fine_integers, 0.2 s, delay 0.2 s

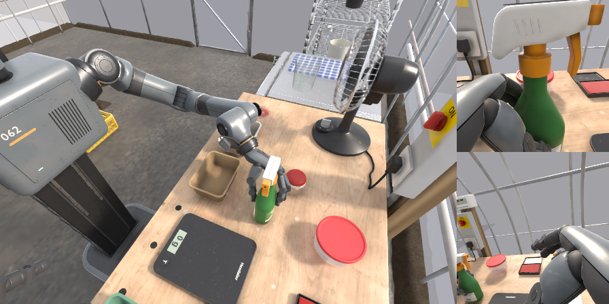R 472 -229 1164, 25 75 -61, 97 -16 20, 96, tips 17 -13 122, 29 106 124, 6 107 125, -18 107 121. L 653 133 956, 22 -56 -80, -97 -21 -12, 45, tips 17 -14 124, 26 -74 124, 6 -76 124, -15 -73 121. Camera 699 -190 1484, -29 61 -74, 91 41 -2
47228,-22861,116359,-18205,-17054,-10773,9600,1683,-1267,12194,2905,10594,12350,560,10698,12462,-1797,10677,12109,65337,13307,95565,20812,-17503,8072,4484,1693,-1393,12358,2604,-7441,12445,560,-7613,12446,-1491,-7307,12130

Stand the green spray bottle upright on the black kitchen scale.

47199,-22851,116378,-18205,-17056,-10775,9600,1682,-1267,12195,2905,10593,12351,560,10697,12462,-1797,10676,12109,65141,13104,98276,20803,-17506,8098,3026,2003,-5399,11154,2404,-5242,11847,560,-6336,12120,-1493,-6726,12038
